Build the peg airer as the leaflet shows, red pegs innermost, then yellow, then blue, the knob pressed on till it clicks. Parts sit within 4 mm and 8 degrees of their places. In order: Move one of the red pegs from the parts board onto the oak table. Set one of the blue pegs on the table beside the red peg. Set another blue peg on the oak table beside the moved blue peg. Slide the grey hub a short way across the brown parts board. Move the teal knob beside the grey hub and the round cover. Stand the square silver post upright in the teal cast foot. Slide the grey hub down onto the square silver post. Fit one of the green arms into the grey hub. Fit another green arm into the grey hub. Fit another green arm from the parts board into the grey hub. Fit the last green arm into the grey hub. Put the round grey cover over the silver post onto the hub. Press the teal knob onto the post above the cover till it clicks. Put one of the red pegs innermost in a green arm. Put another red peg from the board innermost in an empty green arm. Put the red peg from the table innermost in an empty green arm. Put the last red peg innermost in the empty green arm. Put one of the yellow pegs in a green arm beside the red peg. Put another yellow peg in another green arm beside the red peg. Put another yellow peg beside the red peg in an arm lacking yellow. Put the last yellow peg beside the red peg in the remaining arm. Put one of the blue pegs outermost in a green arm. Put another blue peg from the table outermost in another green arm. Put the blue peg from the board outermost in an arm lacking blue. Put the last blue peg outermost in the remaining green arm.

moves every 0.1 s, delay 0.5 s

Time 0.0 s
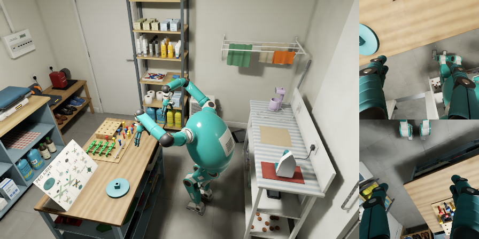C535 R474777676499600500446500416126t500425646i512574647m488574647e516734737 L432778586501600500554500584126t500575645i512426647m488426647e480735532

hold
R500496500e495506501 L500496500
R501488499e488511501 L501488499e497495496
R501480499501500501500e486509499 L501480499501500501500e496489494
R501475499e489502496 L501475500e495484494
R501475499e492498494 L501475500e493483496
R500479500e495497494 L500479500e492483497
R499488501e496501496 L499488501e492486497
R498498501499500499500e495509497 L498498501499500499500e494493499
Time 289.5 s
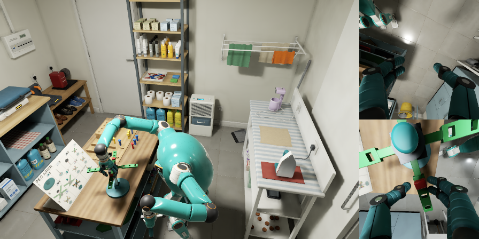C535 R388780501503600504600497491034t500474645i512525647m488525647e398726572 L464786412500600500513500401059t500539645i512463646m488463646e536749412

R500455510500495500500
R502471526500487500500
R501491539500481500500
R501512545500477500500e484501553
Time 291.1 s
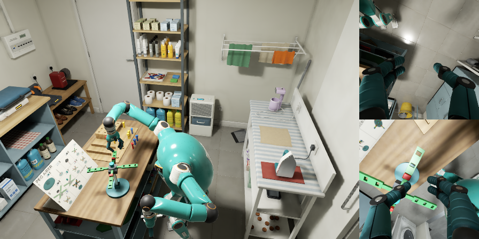C535 R391765548500600503574498567034t500474645i512525647m488525647e399723616 L464786412500600500513500401059t500539645i512463646m488463646e536749412

R502529546499476499500
R502527546500476499500
R502527546500477499500
R502528546499477500500
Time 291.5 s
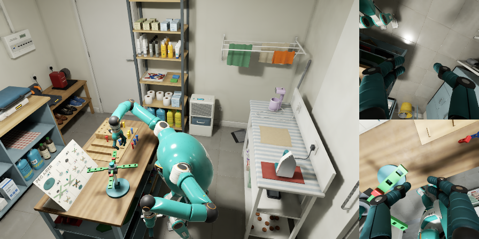C535 R392777568500600503547498588034t500474645i512525647m488525647e404732636 L464786412499600500513500401059t500539645i512463646m488463646e536749412

R503528546499476500500
R503528546499476500500
R502527545500476500500
R502527546500476499500e539501515
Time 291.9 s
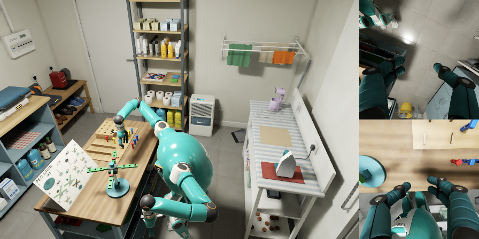C535 R393789587500600502514498599034t500474645i512525647m488525647e417738654 L464786413500600500513500401059t500539645i512463646m488463646e536748412

R502527545499477499500
R502526542499478500500
R502519532500484500500
R501509515500492500500
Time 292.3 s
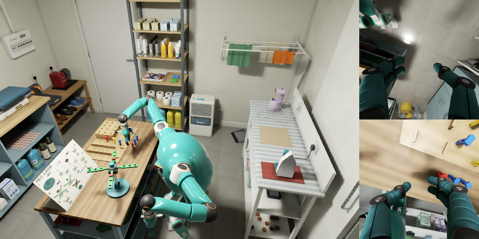C535 R395802607500600500479500598034t500474645i512525647m488525647e436740666 L464786413500600500513500401059t500539645i512463646m488463646e536748412

hold
hold
hold
hold
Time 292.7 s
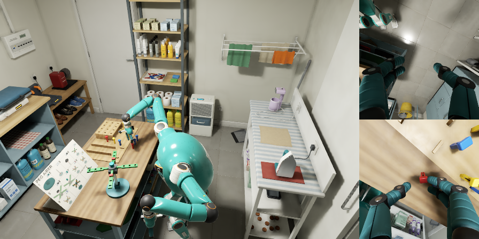C535 R396813626500600500449500586034t500474645i512525647m488525647e452739671 L464786413500600500513500401059t500539645i512463646m488463646e536749412

hold
hold
R501512500500501501500
R501524500501502502500
R501524500
